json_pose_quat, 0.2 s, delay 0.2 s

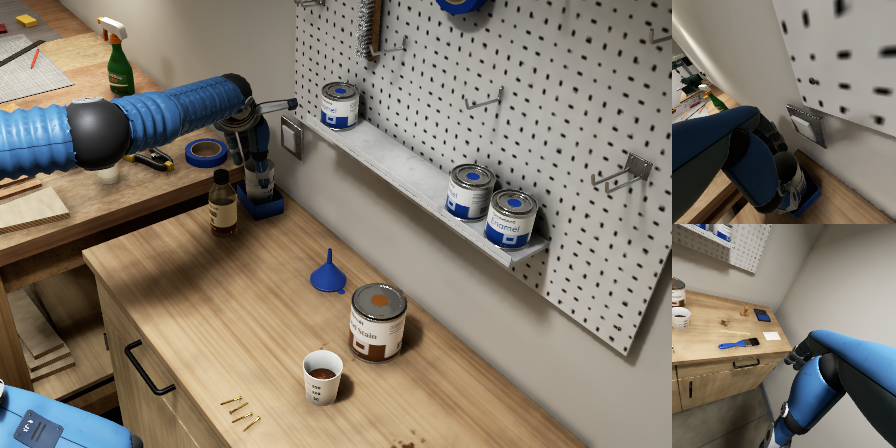R 600 4 304, 0 0 -100, 100 0 0, 154, tips 26 -17 196, 37 167 199, 7 168 200, -22 168 194. L 563 1047 117, 16 6 -98, 34 -94 0, 79, tips 27 -22 198, 37 -127 200, 7 -127 199, -22 -128 194. Camera 891 -434 1096, -7 79 -60, 99 13 5
{"right": {"position": [0.600, 0.004, 0.304], "rotation": [0.000, -0.707, -0.707, 0.002], "gripper": 0.154, "thumb": [0.026, -0.017, 0.196], "index": [0.037, 0.167, 0.199], "middle": [0.007, 0.168, 0.200], "ring": [-0.022, 0.168, 0.194]}, "left": {"position": [0.563, 1.047, 0.117], "rotation": [0.013, -0.981, -0.174, -0.086], "gripper": 0.079, "thumb": [0.027, -0.022, 0.198], "index": [0.037, -0.127, 0.200], "middle": [0.007, -0.127, 0.199], "ring": [-0.022, -0.128, 0.194]}}

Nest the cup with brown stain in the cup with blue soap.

{"right": {"rotation": [0.000, -0.707, -0.707, 0.001]}, "left": {"position": [0.564, 1.041, 0.178], "gripper": 0.092, "thumb": [0.027, -0.016, 0.198], "index": [0.037, -0.134, 0.200], "middle": [0.007, -0.134, 0.199], "ring": [-0.022, -0.136, 0.194]}}
